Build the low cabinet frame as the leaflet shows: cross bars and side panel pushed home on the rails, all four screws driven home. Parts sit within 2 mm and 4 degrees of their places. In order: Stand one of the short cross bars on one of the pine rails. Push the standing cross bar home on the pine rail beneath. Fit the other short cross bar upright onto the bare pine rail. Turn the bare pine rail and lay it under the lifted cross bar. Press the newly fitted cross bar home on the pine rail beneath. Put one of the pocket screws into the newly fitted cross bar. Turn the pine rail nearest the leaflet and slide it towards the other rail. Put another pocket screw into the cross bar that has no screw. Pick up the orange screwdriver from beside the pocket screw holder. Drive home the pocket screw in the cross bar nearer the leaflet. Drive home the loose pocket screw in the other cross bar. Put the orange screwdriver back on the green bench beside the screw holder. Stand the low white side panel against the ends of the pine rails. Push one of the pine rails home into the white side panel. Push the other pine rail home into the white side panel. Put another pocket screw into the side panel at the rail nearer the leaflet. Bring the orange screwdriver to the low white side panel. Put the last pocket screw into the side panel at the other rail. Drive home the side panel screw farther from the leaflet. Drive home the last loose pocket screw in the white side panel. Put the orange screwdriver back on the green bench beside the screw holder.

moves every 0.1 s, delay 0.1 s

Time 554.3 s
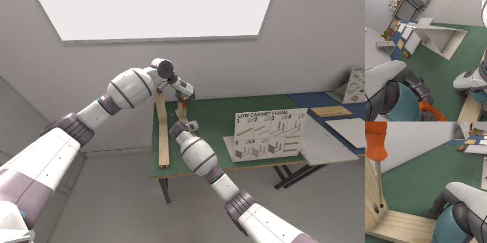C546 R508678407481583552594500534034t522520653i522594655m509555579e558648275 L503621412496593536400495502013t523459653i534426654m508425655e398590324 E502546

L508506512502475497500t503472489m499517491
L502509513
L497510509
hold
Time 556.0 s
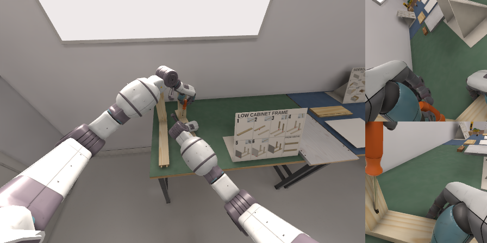C546 R508678408481583552594500534034t522520653i522594655m509555579e557648275 L504629419489593534403497475013t524459653i534426654m508425655e405601321 E502546

L498507503496523508500
L498508503496531511500
L498508503495537512500
L499507504494539513500t502471488m499515493
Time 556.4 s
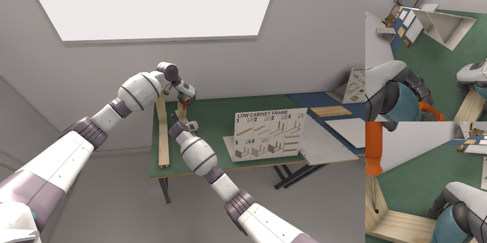C546 R508678408481583552594500534034t522520653i522594655m509555579e557648276 L504629419490593534401487505013t523459653i534427654m508425654e409595326 E502546

L499507505494540514500
L499507504494540515500
L499507504494540515500
L499507504494540515500
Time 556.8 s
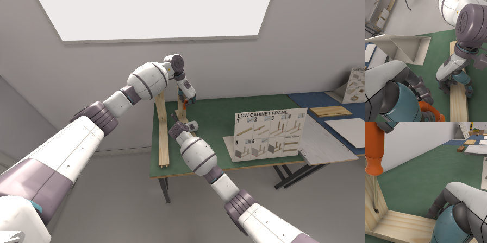C546 R508678408481583552594500534034t522520653i522594655m509555579e557648276 L504629419491594534422473557012t523458653i534426654m508425654e421584335 E502546

L499507504494540514500e547468516
L499508504494540515500e546466514
L499507504494540515500e544464511
L499508503494540515500e543471508
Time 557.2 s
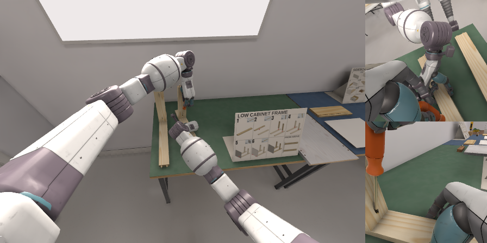C546 R508678408481583552594500534034t522520653i522594655m509555579e557648276 L504629420493595532470468590012t523458652i534426654m508425654e438571341 E502546

L498507504495540515500e538473505
L499506503495540515500e533479502
L499506503495540515500e527481501
L500507502495540514500t498472490i498515495m500513494e521483501
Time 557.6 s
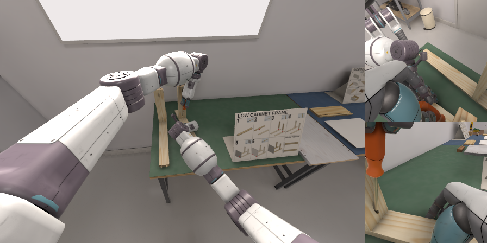C546 R508678407481583552594500534034t522520653i522594655m509555579e557648275 L504629420491595530528474592012t526458652i534425654m507426654e452559344 E502546

L499506503495540514500e512485501
L499506502495541514500t492473490i497518494m501510496
L499507501495541515500
L499506502495541515500t487476491i496520493
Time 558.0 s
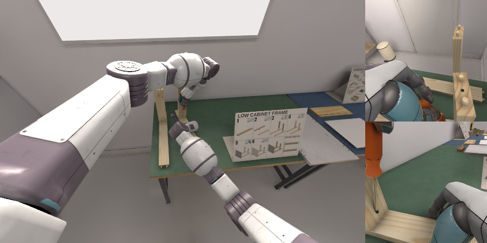C546 R508677407481583552594500534034t522520653i522594655m509555579e557649275 L504629419490595529576489564009t533455652i535422655m507429653e456553344 E502546

L500506501495541514500
L500505501495541514500t484477490i496521492m501504497
L499505500495541514500m501502498
L499505500494541513500t482478490m501501499
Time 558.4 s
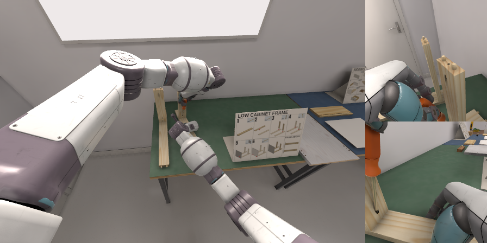C546 R508677407481583552594500534034t522520653i522594655m509555579e557649275 L504629419487595529599509514004t535453651i535422655m508434651e453546344 E502546

L499505499494541513500t481479491i496522492e475483500
L500505499494542513500e473483499
L499505499494542513500t480479491m501501500e471482499
L499505499494542513500t479479490e464489498
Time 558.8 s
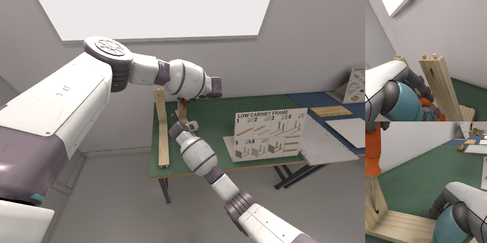C546 R508678407481583552594500534034t522520653i522594655m509555579e557648275 L504629419486594529588526460004t535452651i535422655m508434651e444538345 E502546

L499505498495542513500e462489497
L498505499495542513500
L498504499494542513500
L499504499494541513500
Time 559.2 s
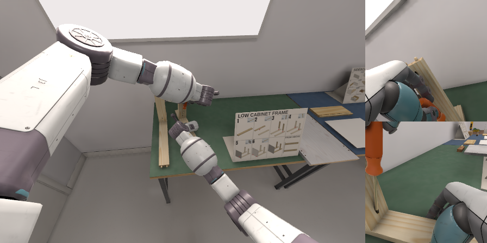C546 R508677407481583552594500534034t522520653i522594655m509555579e557648275 L504630419485594532547535419005t533453651i535422655m508434651e432532343 E502546

L499504499494541513500
L498504499494542513500t480478490m501500500e465484490
L497504499494540512500e461494490
L497504499496527507500e471500493
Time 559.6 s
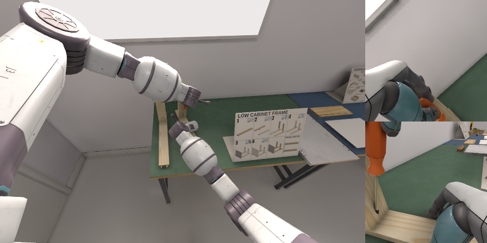C546 R508677407481583552594500534034t522520653i522594655m509555579e557648275 L504630419484593533491532406005t533453651i535422655m508433652e420523340 E502546

Le486502497
hold
hold
Lm501499501
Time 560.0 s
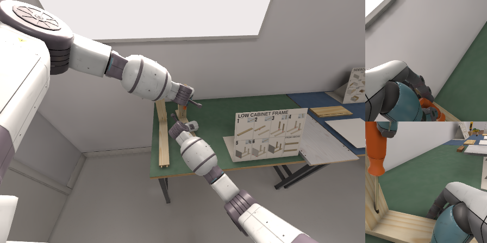C546 R508677407481583552594500534034t522520653i522594655m509555579e557648275 L504630419486593534468528410006t532454652i535422655m508433652e414522339 E502546

L498503499500494498500
L496502498502481493500
L497501497503473490500
L499499498503474491500
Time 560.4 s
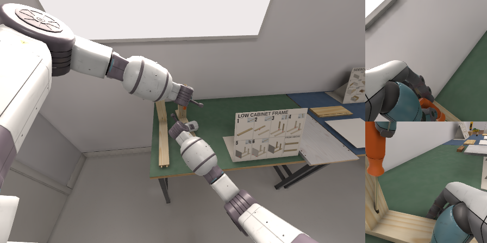C546 R508677407481583552594500534034t522520653i522594655m509555579e557648275 L503630419487593533480530407007t529454652i536422655m508431652e414525339 E502546

L502496497502480494500i495521492m501504499
L503491496502488497500t490479491i495520493m501507498
L502487492502489496500t496480491i494517493m501511496
L499485487503483491500t501481493i494515494
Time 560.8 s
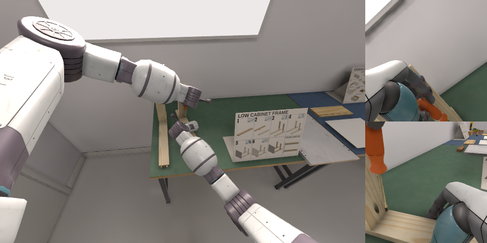C546 R508677407481583552594500534034t522520653i522594655m509555579e557648275 L503628417486593533510534407007t513452650i537425654m508424655e418529340 E502546

L496487483504471485500t505481493
L493493483504458479500
L492498487504449475500t508480493i495514494
L490502492503446473500
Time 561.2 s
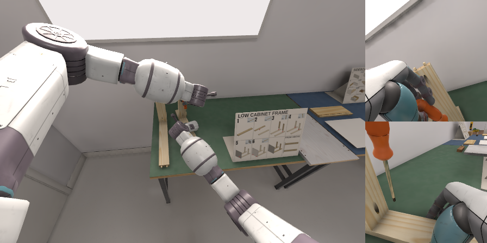C546 R508677407481583552594500534034t522520653i522594655m509555579e557648275 L502622412493594534549533420007t511453650i536427654m508423656e419533341 E502546

L489503495501446473500t510480493i494515494m501514494e513529503
L489503497499446474500e515506503
L491501498497446474500t511479493i494516494e516489503
L492500499496446474500e508495501
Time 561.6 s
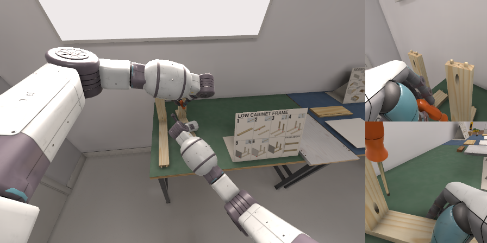C546 R508677407481583552594500534034t522520653i522594655m509555579e558648275 L499623409504594535597504478008t513453650i536426654m508424655e423543342 E502546

L494500500495447475500t511479493i494518493e499512500
L494502501494447475500e493524499
L496502502493447476500t510478492
Rt501529495i504470493 L497499503493447476500
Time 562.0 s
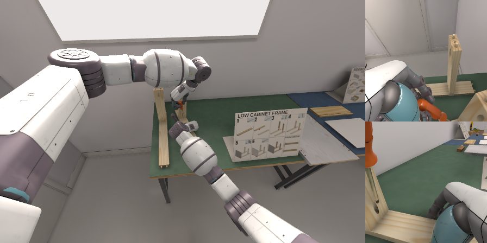C546 R508677407481583552594500534034t522520653i522594655m509555579e557648275 L496623409511593536583471549009t517454652i536424655m508426655e423546342 E502546

L500499503492448477500
L501499503492448479500t507477491m500510496
L503498504493448480500
L505498504494447482500
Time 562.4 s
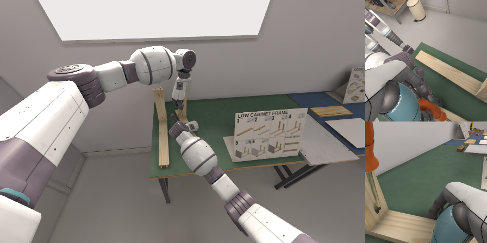C546 R508677407481583552594500534034t522520653i522594655m509555579e557648275 L496622410513592536518462591010t521455652i536422655m509427655e417555340 E502546

L506499504494447483500e471526487
L508498504495447484500t506476491i495522491m500508496
L509499505497448485500
L511497505499448486500
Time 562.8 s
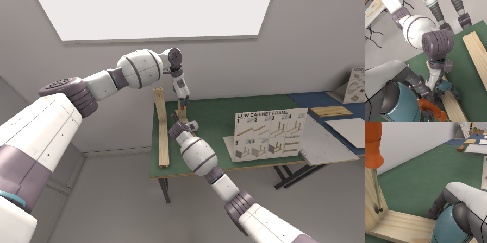C546 R508677407481583552594500534034t522520653i522594655m509555579e557649275 L499622411506593537445472579010t522455652i536422655m508428655e407564336 E502546

L512499505499452489500t506476491i494524491
L514501507500459492500
L511505510500470495500
L505511511501484497500
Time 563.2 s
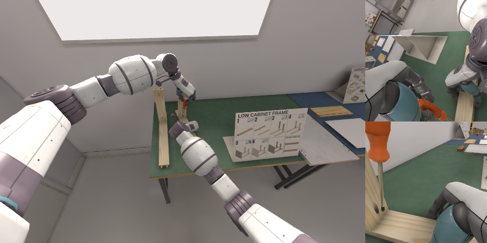C546 R508677407481583552594500534034t522520653i522594655m509555579e558649275 L503621414494593535405483527010t522455652i537422655m508428655e399567332 E502546

L499511510
L498507506t507476491i493525490
hold
Li494523491
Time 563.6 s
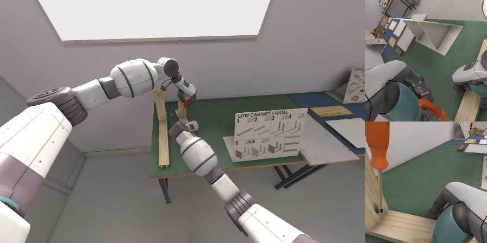C546 R508677407481583552594500534034t522520653i522594655m509555579e557649275 L504625417491593535402485513010t523455652i536422655m508428655e399569332 E502546

hold
Lm501505497
hold
L499501501500500501500
L499503504
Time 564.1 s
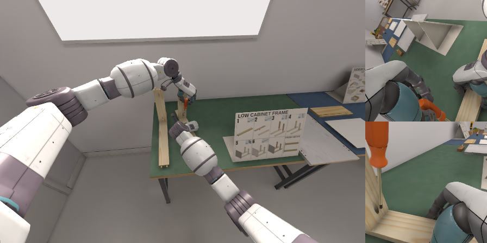C546 R508677407481583552594500534034t522520653i522594655m509555579e557649275 L504625417491593535402486514010t526456652i535421655m508430654e399569332 E502546

L498505506500499502500
L498505506
L499503505
hold
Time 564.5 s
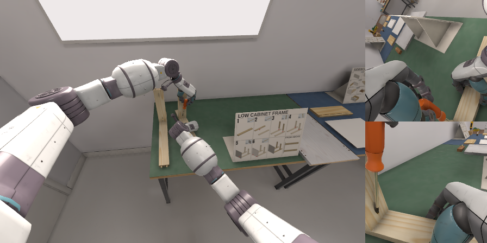C546 R508677407481583552594500534034t522520653i522594655m509555579e557649275 L503627419489593535402483513010t526456652i535421655m508430654e401569332 E502546

hold
Lt503476491m500504498
L499500500
hold
hold
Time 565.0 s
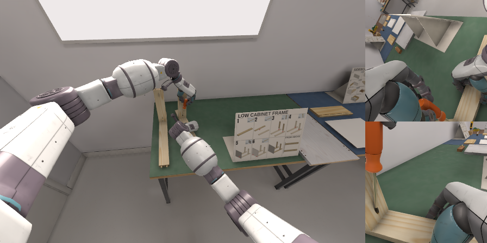C546 R508677407481583552594500534034t522520653i522594655m509555579e557649275 L503627420489593535402483513010t526456652i535421655m508430654e401569333 E502546

L500501501
L500502501
L500504502
L500505502
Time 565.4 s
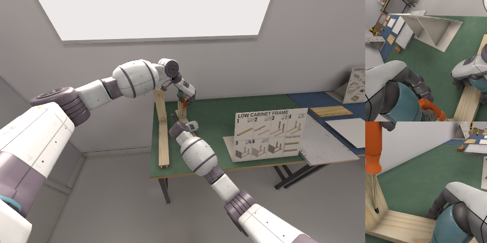C546 R508677407481583552594500534034t522520653i522594655m509555579e557649275 L503628420489593535402483513010t526456652i535421655m508430654e401569333 E502546

L500506502
L499506501t502476491
L499507502500504501500
L498509503499510503500
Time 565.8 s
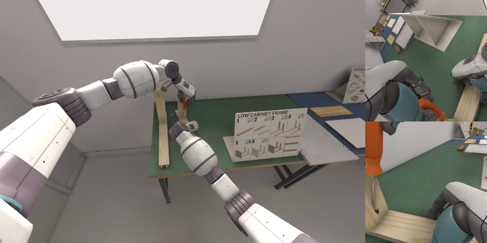C546 R508677407481583552594500534034t522520653i522594655m509555579e557649275 L503629421489593535402484513010t526456652i535421655m508430654e402570333 E502546

L499509503498517506500
L499509503497523509500
L500509504496529511500
L500509505495534512500t499474489i496518494m500509494
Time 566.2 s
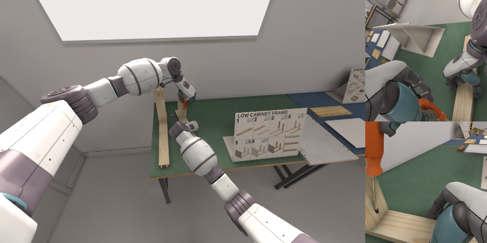C546 R508678408481583552594500534034t522520653i522594655m509555579e557649276 L503629421491593536410477538009t526456652i535421655m508430654e407569336 E502546

L500509505495536513500
L500509504496537514500
L500509504496537514500
L500509504496537514500
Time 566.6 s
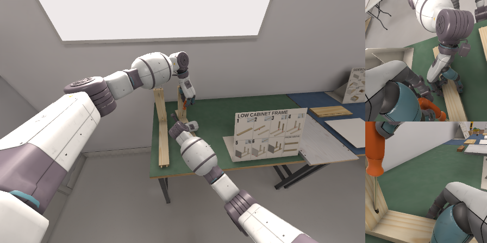C546 R508677408481583552594500534034t522520653i522594655m509555579e557649276 L504629421494594534444469577009t526454652i535420655m508429653e424564341 E502546

L500509504496537514500
L500509504496534514500
L499508504498522510500
L499507504500509505500
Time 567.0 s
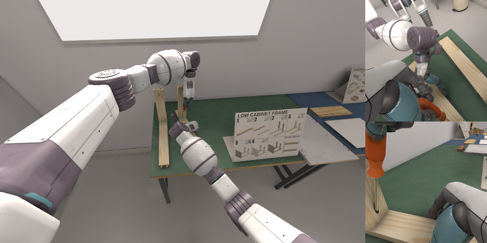C546 R508677407481583552594500534034t522520653i522594655m509555579e557649275 L505629421494595531492469595009t524454652i536421655m508429653e442559344 E502546

hold
hold
L497505503502489497500
L498504503503478493500
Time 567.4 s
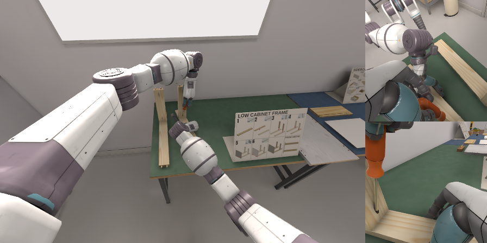C546 R508677407481583552594500534034t522520653i522594655m509555579e557649275 L505629421493595531495468595009t524454652i535420655m508429653e446558344 E502546

L496502503504474491500
L497502502503477491500t501482493i497514496m500509496
L498502502502485494500t502494498i498504499m500504499
L499502501t503500500i499498500m500501500
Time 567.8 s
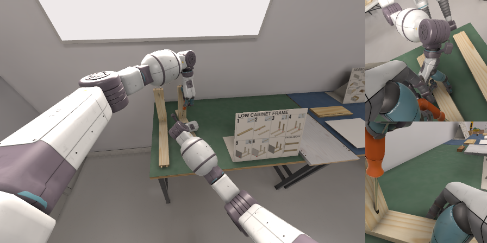C546 R508677407481583552594500534034t522520653i522594655m509555579e558649275 L504629420492594532462467587010t520455652i536423655m507427653e436560343 E502546

Lt504500500
Lt503500500i499497500m500501499
Lt502500500m500500499
Lt502502500i500498500m500497500
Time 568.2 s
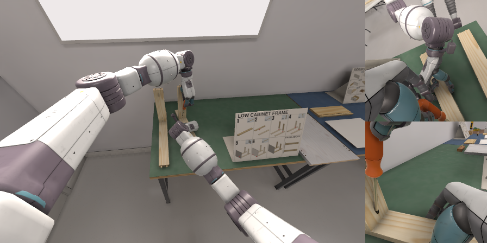C546 R508677407481583552594500534034t522520654i522594655m509555579e557649275 L504629421492594533460467585015t522457652i536418655m507426654e433561342 E502546

Lt501506500i499497500m501494500
L501502500t500508500i498498499m502492500
Lt498506501i498500499m501495501
Lm501498501
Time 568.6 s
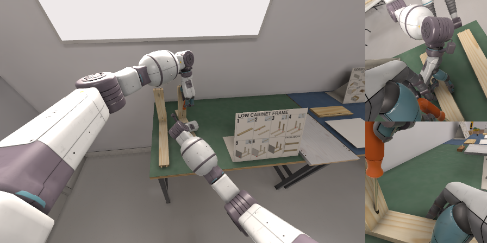C546 R508677407481583552594500534034t522520653i522594655m509555579e557649275 L504629421493594533459467585025t523463652i534415655m509420653e433561342 E502546

L500501499500499501500
L499500497499499502500i500501500
L499500496499499503500
L499500496498499503500t500498500m500501500
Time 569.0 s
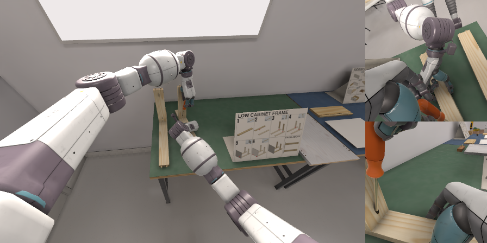C546 R508677407481583552594500534034t522520653i522594655m509555579e557649275 L504629420491594532459467585027t522465653i534416654m509419654e433561342 E502546

Lt500495500i500504500m500505500
hold
L500501500t500496500i500505500m500505500
Lt500496500i500505500m500505500
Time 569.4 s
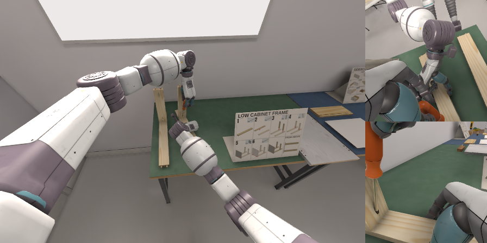C546 R508677407481583552594500534034t522520653i522594655m509555579e557648275 L503629419488594531459467585019t522461653i534420654m509423654e434560342 E502546

Lt500501500i500505500m500505500
Lt499500500i500501500m500501500
Lt501488497i499504499m500504498
Lt502475492i498509497m499508496
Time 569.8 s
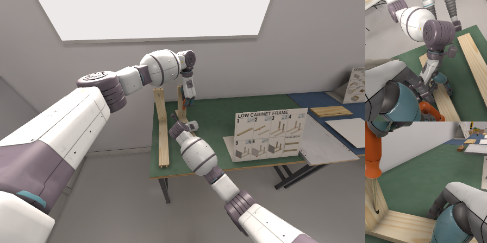C546 R508677407481583552594500534034t522520653i522594655m509555579e557649275 L503629419488594531459467585018t521462654i534423655m509426655e434560342 E502546

Lt503468488i498514495m499512494
Lt503471489m499512494
Li497517494m499513494
hold
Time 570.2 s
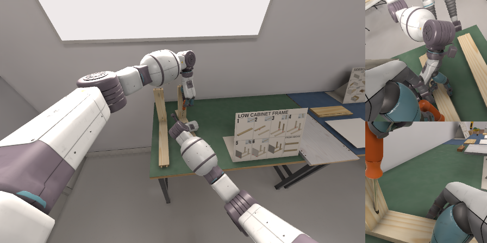C546 R508677407481583552594500534034t522520653i522594655m509555579e557648275 L503629419488594531459467585012t521457653i535422655m509427654e434560342 E502546

Lt504472489
hold
hold
L500503501500504501500
L499505502499509503500
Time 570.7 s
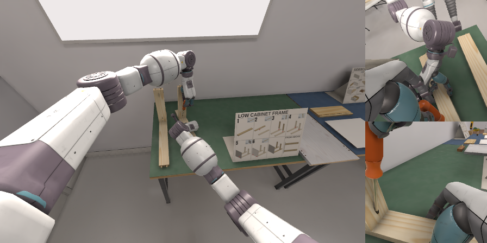C546 R508677407481583552594500534034t522520653i522594655m509555579e557648275 L503629419488594531459467585012t521457653i534422655m508428654e434560342 E502546

L500506502498521507500
L500507502496533511500
L501507502495540514500
L500506502495542515500t499472489i498519494m500509496
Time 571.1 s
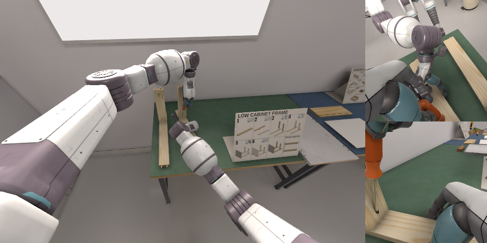C546 R508677408481583552594500534034t522520654i522594655m509555579e558648275 L504629420490594531485468594011t525457653i534421655m508430653e443559344 E502546

L499506502496542515500
L498505502496542515500t493476490i497520493m500507497
L499505502495542515500
L500505502495542515500t488477491i496521493m501504499
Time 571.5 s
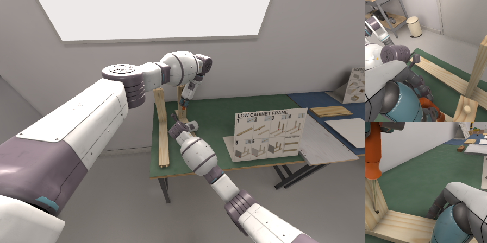C546 R508677407481583552594500534034t522520654i522594655m509555579e557649275 L504629420490594531544476587007t532454652i535420655m508433652e454555344 E502546

L501505502495542515500
L499505502495543515500t487477491
L499505501495543515500
L499505501495543515500t485477490m500503498
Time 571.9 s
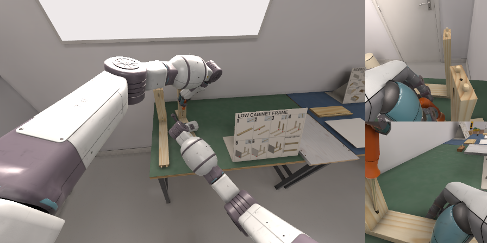C546 R508677407481583552594500534034t522520654i522594655m509555579e557649275 L504629420489594531587494549007t532454652i535420655m508433652e455550344 E502546

L499505502495543514500
L499505502495540513500t484477490
L498505501497526509500
Rt500529494 L499505500499512504500t483478490
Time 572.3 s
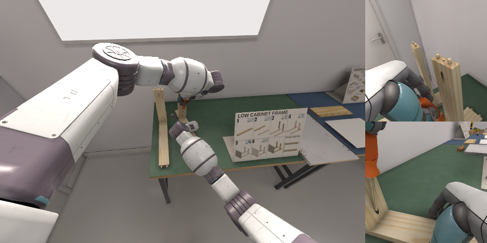C546 R508677407481583552594500534034t522520654i522594655m509555579e557649275 L504629420489594531599514495007t531453652i534420655m507433652e449542345 E502546

L499505502
hold
L499505502499501501500
hold
